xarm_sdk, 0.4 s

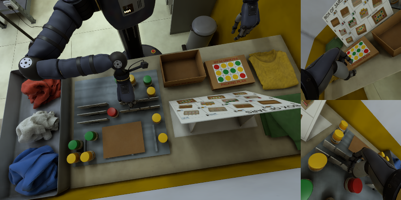R 498 -212 70, 0 0 -100, 94 -35 0, 0, tips 16 42 121, 23 56 123, 6 57 122, -10 40 63, -21 39 57. L 473 377 153, 0 0 -100, -94 33 0, 13, tips 15 -27 124, 15 -66 125, 7 -44 74, -10 -40 66, -22 -39 59. Base. Camera 729 -193 733, -27 8 -96, 47 88 -6
right.set_servo_cartesian([498.0, -212.1, 69.7, 179.9, 0.0, 69.6])
right.set_gripper_position(0)
right.move_thumb(16.1, 42.4, 120.6)
right.move_index(22.6, 56.2, 123.5)
right.move_middle(6.1, 56.6, 122.4)
right.move_ring(-9.8, 39.9, 63.1)
right.move_little(-21.1, 39.3, 56.7)
left.set_servo_cartesian([472.9, 377.3, 153.1, 179.9, 0.1, -109.2])
left.set_gripper_position(113)
left.move_thumb(14.8, -27.2, 124.3)
left.move_index(15.1, -65.9, 125.4)
left.move_middle(6.7, -44.0, 73.7)
left.move_ring(-9.9, -40.5, 65.9)
left.move_little(-21.7, -39.3, 59.1)
base.move(0.0, 0.0, 0.0)

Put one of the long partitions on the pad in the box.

right.set_servo_cartesian([497.8, -211.9, 69.7, 179.9, 0.0, 69.6])
right.set_gripper_position(155)
right.move_thumb(15.0, 30.3, 124.8)
right.move_index(23.7, 63.6, 125.9)
right.move_middle(6.1, 63.5, 125.6)
right.move_ring(-9.9, 39.9, 65.9)
right.move_little(-21.5, 39.4, 59.1)
left.set_servo_cartesian([472.9, 377.8, 152.6, 179.9, 0.0, -109.1])
left.move_thumb(14.9, -26.9, 124.4)
left.move_index(14.6, -66.3, 125.1)
left.move_middle(6.6, -43.9, 73.7)
left.move_ring(-9.9, -40.5, 65.4)
left.move_little(-21.5, -39.4, 59.2)
